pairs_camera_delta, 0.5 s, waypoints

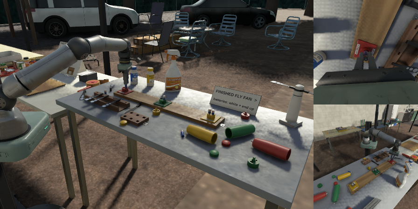R -188 -138 1476, 0 91 41, -25 40 -88, 12. Base. Camera 566, 0 -91 -41

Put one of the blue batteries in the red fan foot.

position x=+0 y=+10 z=+5 rotation rx=-0.4 ry=+0.0 rz=+0.0 grip=-4 | base forward=+0 left=+0 turn_left=+0.0
